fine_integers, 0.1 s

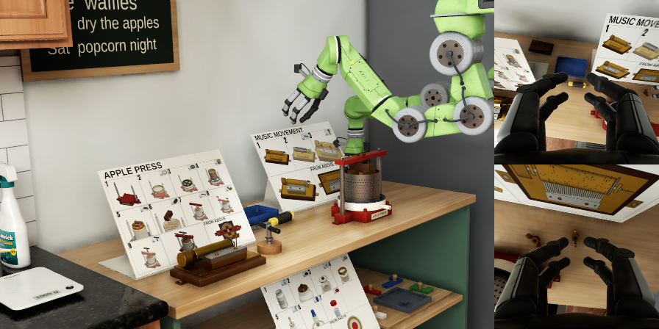R 640 -111 81, 0 0 -100, 19 -98 0, 22, tips 18 -19 147, 18 19 147, -18 19 146, -18 -19 146. L 574 284 354, 62 7 -78, 9 -100 -1, 27, tips 18 22 146, 18 -21 146, -18 -21 146, -18 21 147. Base. Camera -787 1800 592, 71 -68 -19, -70 -72 -4
63963,-11125,8074,31251,2973,18,2181,1844,-1907,14658,1842,1874,14668,-1842,1885,14624,-1842,-1897,14615,57392,28411,35443,-29228,-1273,-10173,2678,1846,2164,14608,1842,-2115,14639,-1842,-2128,14646,-1842,2129,14686,0,0,0

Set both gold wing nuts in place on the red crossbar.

63905,-11054,7289,31250,2973,16,2212,1843,-1933,14648,1842,1908,14617,-1842,1918,14634,-1842,-1931,14626,57349,28403,35470,-29242,-1282,-10180,2649,1846,2206,14597,1842,-2141,14656,-1842,-2163,14659,-1842,2174,14650,-7,7,-1
